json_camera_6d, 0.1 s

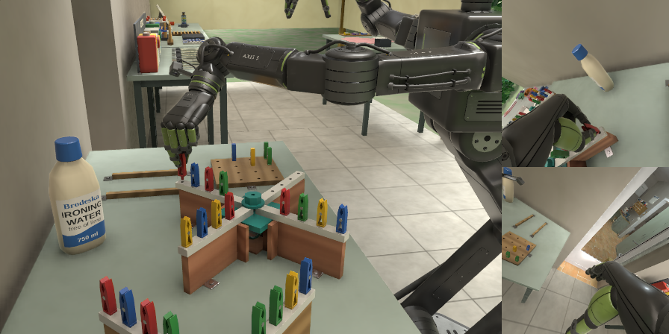R 175 -467 1367, 0 93 37, -100 0 2, 96, tips 15 -12 123, 21 106 124, 4 106 125, -13 107 122, -28 104 102. L -140 -15 909, 1 95 31, 57 -26 78, 0, tips 20 -36 124, 17 -56 125, 7 -45 63, -10 -43 56, -22 -41 51. Base. Camera 464, 0 -93 -38
{"right": {"position": [0.175, -0.467, 1.367], "rotation": [-0.015, 0.373, -0.928, -1.000, -0.002, 0.015], "gripper": 0.096, "thumb": [0.015, -0.012, 0.123], "index": [0.021, 0.106, 0.124], "middle": [0.004, 0.106, 0.125], "ring": [-0.013, 0.107, 0.122], "little": [-0.028, 0.104, 0.102]}, "left": {"position": [-0.140, -0.015, 0.909], "rotation": [-0.819, -0.168, 0.549, 0.574, -0.258, 0.777], "gripper": 0.000, "thumb": [0.020, -0.036, 0.124], "index": [0.017, -0.056, 0.125], "middle": [0.007, -0.045, 0.063], "ring": [-0.010, -0.043, 0.056], "little": [-0.022, -0.041, 0.051]}, "base": [0.000, 0.000, 0.000]}

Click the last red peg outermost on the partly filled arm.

{"right": {"position": [0.176, -0.467, 1.367], "rotation": [-0.015, 0.374, -0.927, -1.000, -0.001, 0.015], "gripper": 0.096, "thumb": [0.015, -0.012, 0.123], "index": [0.021, 0.106, 0.124], "middle": [0.004, 0.106, 0.125], "ring": [-0.013, 0.107, 0.122], "little": [-0.028, 0.104, 0.102]}, "left": {"position": [-0.140, -0.011, 0.909], "rotation": [-0.817, -0.170, 0.551, 0.576, -0.259, 0.775], "gripper": 0.000, "thumb": [0.019, -0.053, 0.118], "index": [0.019, -0.039, 0.118], "middle": [0.007, -0.045, 0.064], "ring": [-0.010, -0.044, 0.056], "little": [-0.021, -0.041, 0.052]}, "base": [0.000, 0.000, 0.000]}
